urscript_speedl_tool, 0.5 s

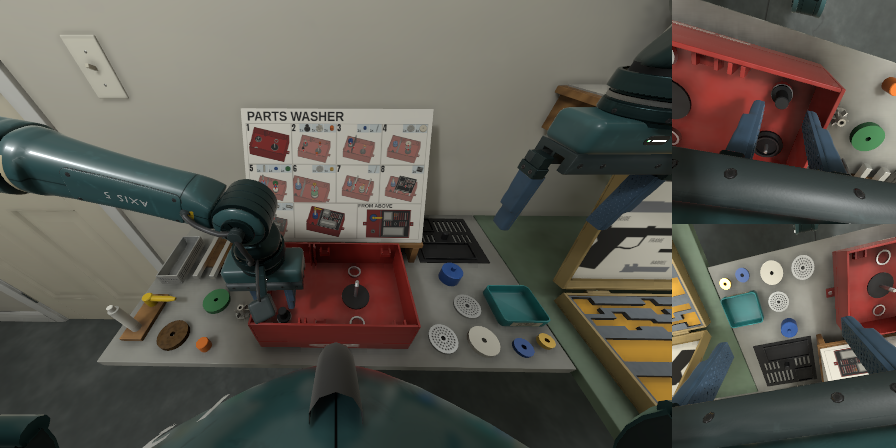R 269 181 212, 0 100 0, -100 0 0, 110. L -106 377 210, 0 100 1, -100 0 -3, 39. Base. Head 0 42. Camera 478, 0 67 74, 100 0 0

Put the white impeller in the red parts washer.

speedl(in_tool([0.000, 0.000, 0.000, 0.00, 0.00, 0.00]), a=5) # right
rq_move(0) # right
speedl(in_tool([-0.013, 0.042, -0.080, 0.00, 0.01, -0.70]), a=5) # left
rq_move(163) # left
set_base([0.000, 0.000, 0.000])
set_head([0.00, 0.00])
